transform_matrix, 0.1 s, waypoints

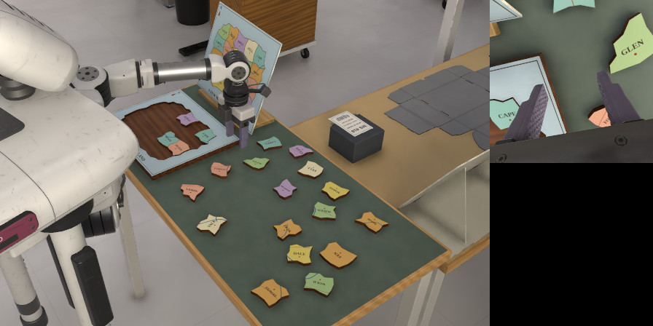R 772 87 55, 0 1 -100, -25 -97 -1, 55. Base. Camera -172 -760 973, 59 51 -62, 65 -76 -1
matrix: 0.969 -0.247 -0.003 0.772 -0.247 -0.969 0.008 0.087 -0.005 -0.007 -1.000 0.055; gripper: 0.055
base: 0.000 0.000 0.000

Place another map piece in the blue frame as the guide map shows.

matrix: 0.965 -0.261 -0.005 0.770 -0.261 -0.965 0.001 0.033 -0.005 0.001 -1.000 0.048
